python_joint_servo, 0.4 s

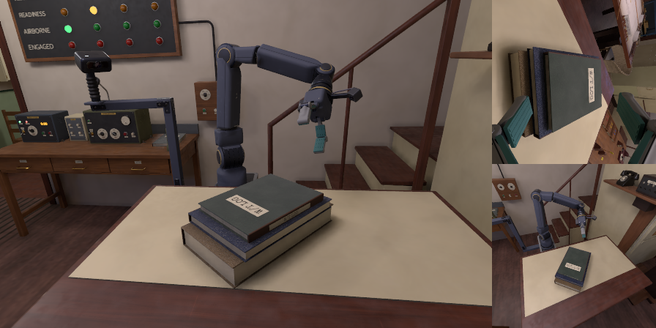R joints -29 -5 43 110 -54 76 27, 374 247 183, 80 -19 -57, 46 -40 79, 96. Camera 1030 183 371, -93 -13 -36, -13 99 -4
arm.servo_j([-0.498, -0.080, 0.752, 1.918, -0.949, 1.327, 0.475])
arm.gripper.move(0.096)

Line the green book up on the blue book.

finish()
